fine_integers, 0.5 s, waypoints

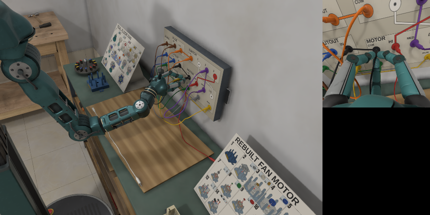R 686 -12 1121, 100 1 -1, 1 -75 -66, 7, tips 0 -11 153, 10 6 153, -11 6 153. Base. Camera 121 -834 1766, 38 67 -63, 88 -48 2
68597,-1198,112060,-18104,6667,-17893,730,0,-1149,15250,1004,580,15276,-1105,638,15256,0,0,0

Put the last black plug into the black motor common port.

69602,-1141,112117,-18102,6667,-17887,0,0,264,14523,-780,-442,14124,716,-390,14115,5,0,0
